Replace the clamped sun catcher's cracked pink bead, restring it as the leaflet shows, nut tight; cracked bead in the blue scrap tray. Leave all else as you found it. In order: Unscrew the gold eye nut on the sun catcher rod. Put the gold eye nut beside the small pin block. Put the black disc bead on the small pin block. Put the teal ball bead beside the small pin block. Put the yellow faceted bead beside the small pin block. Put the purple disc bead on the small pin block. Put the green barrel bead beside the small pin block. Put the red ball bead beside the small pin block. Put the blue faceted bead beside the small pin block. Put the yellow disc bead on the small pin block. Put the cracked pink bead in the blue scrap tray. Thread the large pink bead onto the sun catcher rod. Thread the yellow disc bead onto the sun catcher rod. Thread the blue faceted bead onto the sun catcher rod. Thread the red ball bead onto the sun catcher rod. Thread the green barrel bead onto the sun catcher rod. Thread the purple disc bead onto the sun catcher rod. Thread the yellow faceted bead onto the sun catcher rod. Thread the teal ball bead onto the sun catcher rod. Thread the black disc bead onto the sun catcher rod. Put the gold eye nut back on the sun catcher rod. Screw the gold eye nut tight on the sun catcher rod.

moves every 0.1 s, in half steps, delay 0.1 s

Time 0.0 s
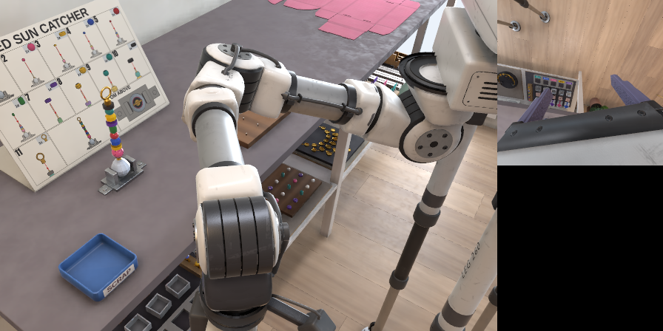C540 R498635317500600500485500401110e492591407

hold
R500496500
R500486500e500486500
R500474500e500472500
R500462500e500462500
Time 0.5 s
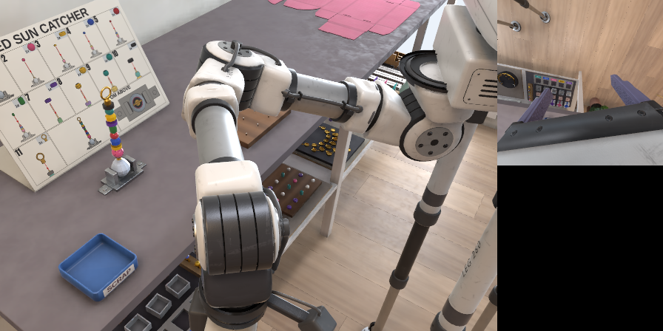C540 R498633317500600500485500401110e492590407

R500454500e500458500
R500446500e503452499
R500454500e502458501
R500464500e500464500
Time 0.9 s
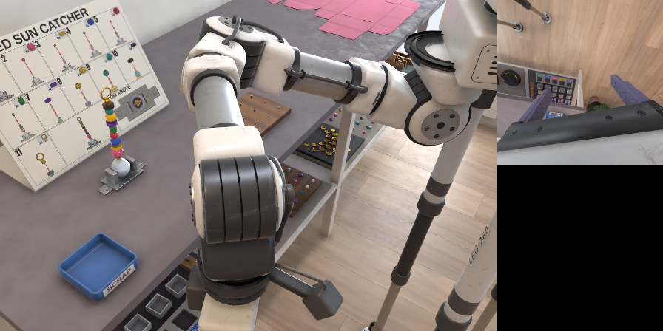C540 R498623317500600500485500401110e493580407

R500466500e500464500
R500464500e500464500
R500464500e500464500
R500464500e500464500
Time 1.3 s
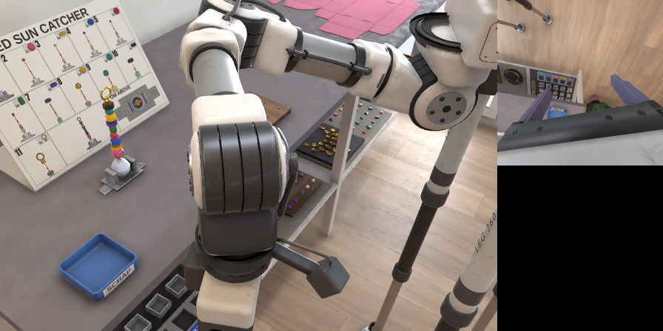C540 R498615317500600500485500401110e493572407

R500466500e500464500
R500466500e500464500
R500466500e500464500
R500464500e500466500
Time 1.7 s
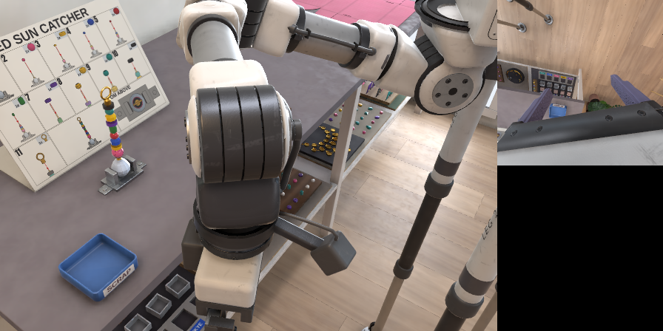C540 R498607317500600500485500401110e493564407

R500466500e498466499
R500466500e498464499
R500470500e497464501
R500482500e497478501
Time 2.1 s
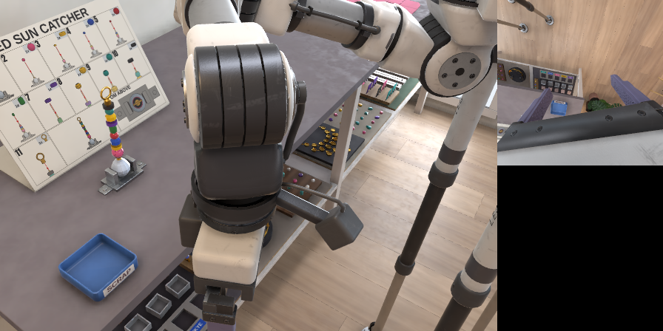C540 R498599317500600500485500401110e492556407

Re500490500
hold
hold
hold
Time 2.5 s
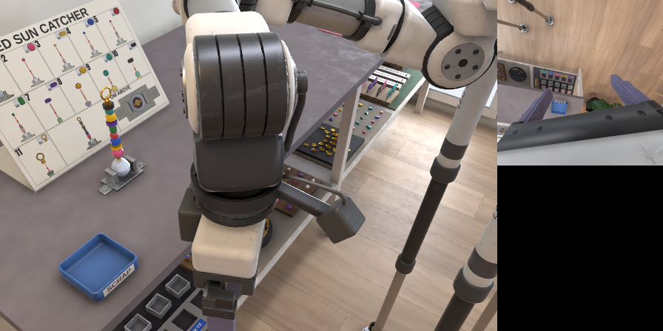C540 R498598317500600500485500401110e492553407

hold
R495500509500504500500
R489500522500512500494
R480500542500520500500
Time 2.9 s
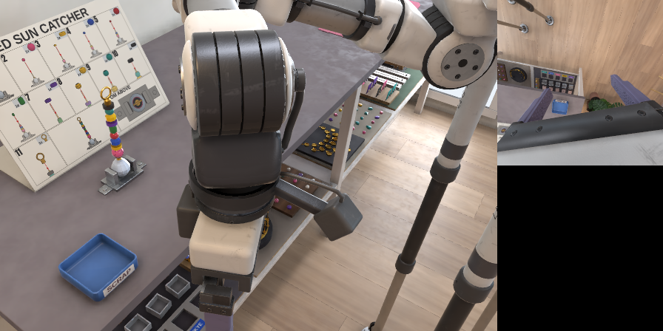C540 R497598318500600500482500402110e492553408

R473502556500528500488
R468504565500534500500
R464504570500536500495
R464502572500536500500
